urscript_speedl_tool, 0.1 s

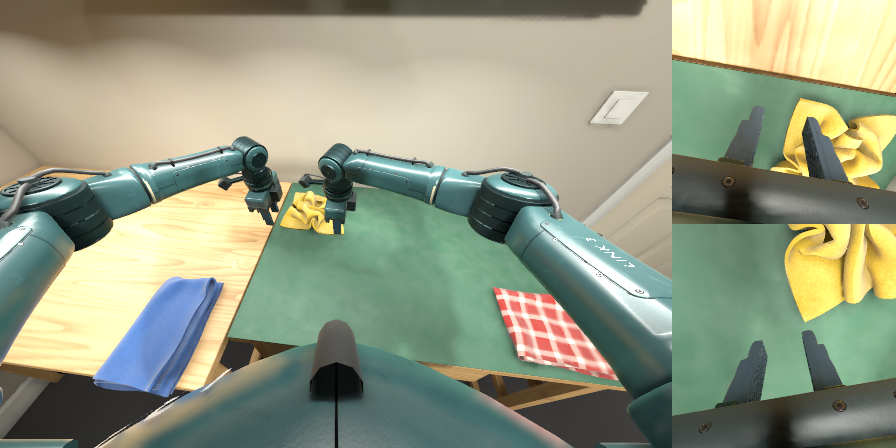R 7 448 448, 2 99 14, 14 -14 98, 36. L -186 450 486, 1 99 13, 14 -13 98, 39. Base. Head 0 45. Camera 1316, 0 71 71, 100 0 0

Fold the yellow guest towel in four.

speedl(in_tool([0.000, 0.000, 0.000, 0.00, 0.00, 0.00]), a=5) # right
rq_move(171) # right
speedl(in_tool([0.000, 0.000, 0.000, 0.00, 0.00, 0.00]), a=5) # left
rq_move(165) # left
set_base([0.014, 0.045, 0.02])
set_head([0.00, 0.00])
